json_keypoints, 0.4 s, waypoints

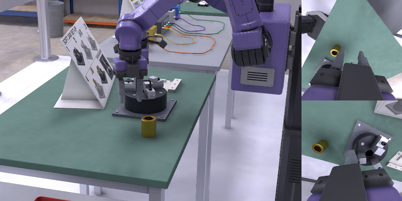R 453 155 140, -1 0 -100, 55 -84 -1, 0. L 404 400 173, 0 0 -100, 86 51 0, 44. Base. Camera -27 1742 708, 25 -90 -36, -96 -27 1
{"right": {"points": [454.4, 154.6, 260.4, 447.8, 163.3, 140.5, 458.9, 146.6, 140.3]}, "left": {"points": [404.1, 399.6, 292.7, 431.9, 416.1, 172.8, 377.1, 383.4, 172.6]}, "base": [0.0, 0.0, 0.000]}

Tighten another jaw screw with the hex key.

{"right": {"points": [443.8, 138.0, 281.8, 429.3, 153.0, 162.0, 446.9, 117.1, 162.0]}, "left": {"points": [404.6, 398.9, 292.9, 432.3, 415.1, 173.0, 377.3, 382.8, 172.9]}, "base": [0.2, 0.0, -0.001]}
